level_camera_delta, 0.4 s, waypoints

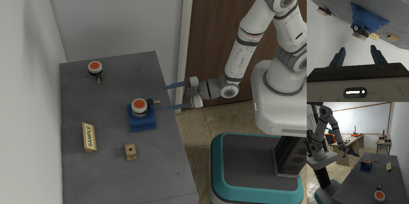R 54 976 803, -96 29 -1, 16 50 -85, 66. Base. Camera 1094, 0 78 63, 100 0 0

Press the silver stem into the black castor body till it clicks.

R509455483500500500534
